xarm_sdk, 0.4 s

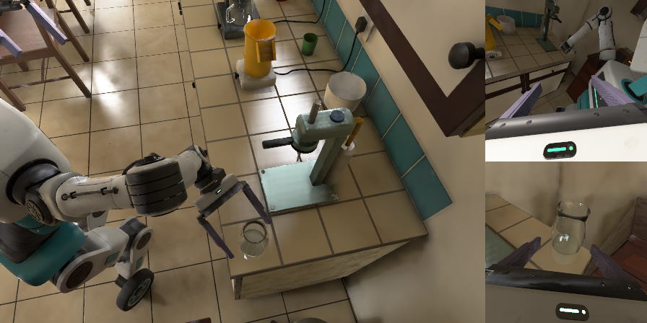R 262 -609 900, -22 -84 -50, -97 25 0, 128. L 311 62 1184, -7 -85 -52, -88 -19 44, 128. Camera 41 -712 1737, 42 25 -87, 55 -84 2
right.set_servo_cartesian([262.4, -609.2, 900.4, 179.7, -60.2, -104.2])
right.set_gripper_position(850)
left.set_servo_cartesian([311.4, 62.4, 1184.2, 139.8, -47.6, -46.0])
left.set_gripper_position(850)

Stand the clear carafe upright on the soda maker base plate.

right.set_servo_cartesian([253.9, -644.9, 888.8, 180.0, -60.2, -104.2])
left.set_servo_cartesian([311.4, 62.6, 1184.1, 139.9, -47.6, -46.0])
